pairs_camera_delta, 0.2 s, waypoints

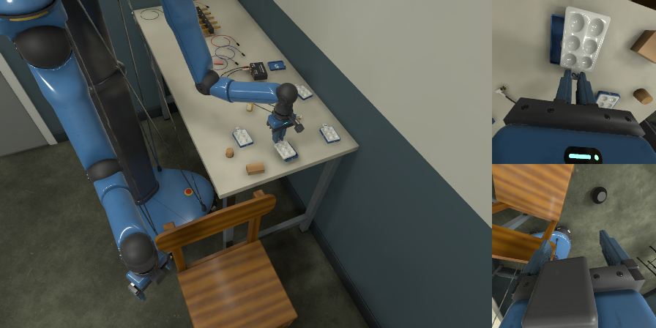R -259 327 913, -6 60 80, -56 64 -52, 94. L 125 -102 1271, -6 60 80, -89 34 -32, 14. Base. Camera 1000, 6 -60 -80

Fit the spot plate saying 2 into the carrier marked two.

R: position x=+0 y=+0 z=+0 | L: position x=+12 y=-5 z=+21 rotation rx=+0.0 ry=+0.1 rz=-0.1 grip=-14 | base forward=+0 left=+0 turn_left=+0.0
